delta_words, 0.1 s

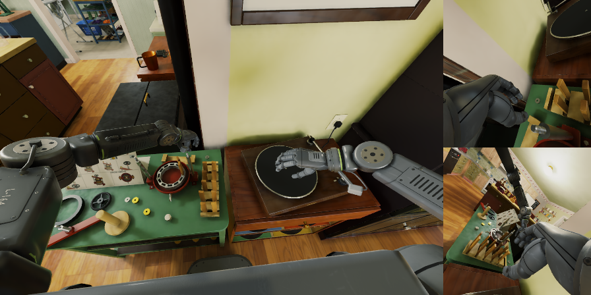R 206 446 254, -38 92 10, -89 -39 25, 49, tips 12 8 104, 17 69 105, 3 70 105, -11 70 102, -23 72 92. L -135 579 460, 0 100 2, -57 2 -82, 24, tips 12 -21 104, 20 -58 106, 5 -58 106, -8 -34 55, -18 -33 50. Base. Head -6 52. Camera 788, 0 78 62, 100 0 0

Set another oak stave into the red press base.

R right 0 close 1t500500500i500500500r500500500l500500500 L right 57 up 2 near 10 ccw 12 close 1t500500500i500500500m500500500r500501500l500500499
